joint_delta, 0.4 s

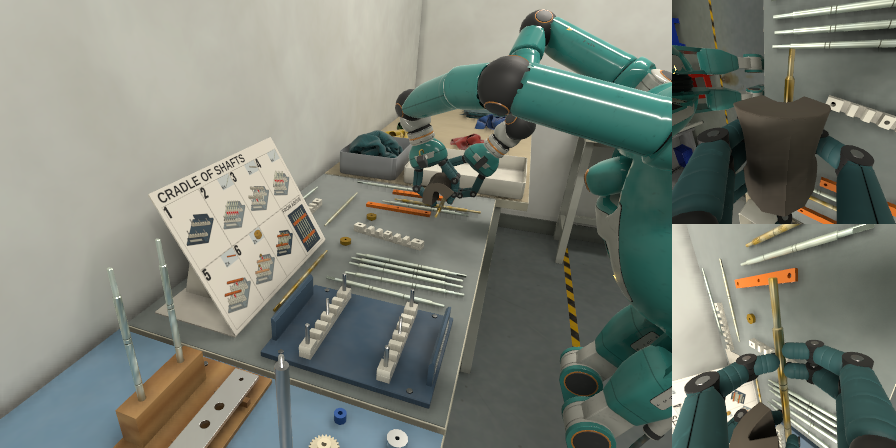R joints 133 51 -122 130 49 -60 -56, 488 -103 127, 61 2 -79, -79 1 -61, 2, tips 0 -13 129, 12 6 130, -12 7 130. L joints 123 28 -109 61 -41 87 46, 490 12 144, -40 0 -92, 92 0 -40, 26, tips 0 23 146, 12 -20 147, -12 -19 147. Torso joints 437. Base. Camera 357 1034 554, 34 -84 -43, -93 -38 1

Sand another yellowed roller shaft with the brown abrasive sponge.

R500501501501500501501498t500517488i500485491m500483488 L477503493542484452516487t500489496i500508497m500508497 B500500500
